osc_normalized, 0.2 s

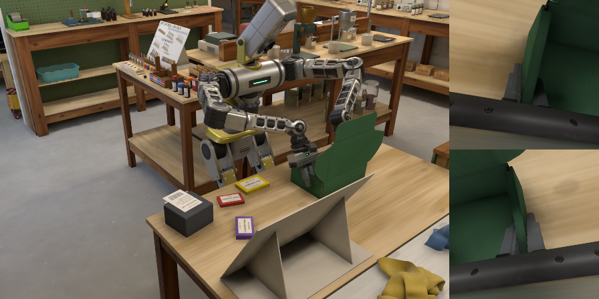R 545 -108 41, 45 0 -89, 0 -100 0, 10. L 543 122 23, 43 1 -90, 1 -100 0, 9. Base. Camera 1437 -1090 842, -74 50 -46, 57 82 -1

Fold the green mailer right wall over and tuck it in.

[0.004, 0.001, -0.055, 0.000, 0.004, -0.011, 0.88, 0.000, 0.000, 0.000, 0.000, 0.000, 0.000, 0.87, 0.000, 0.000, 0.000]
